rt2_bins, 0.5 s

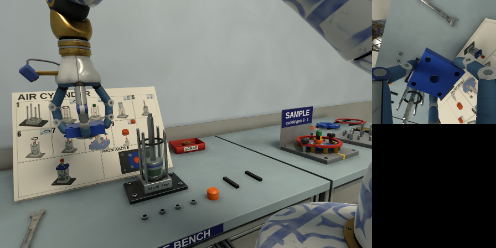R 528 300 1038, 0 0 -100, 100 -9 0, 75, tips 0 -41 146, 42 23 146, -43 23 146. Base. Camera 25 334 1126, 85 -49 -20, -51 -86 -4

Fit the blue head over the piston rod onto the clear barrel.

0 124 52 164 128 128 128 147 128 127 129 127 130 128 129 129 128 128 128 128
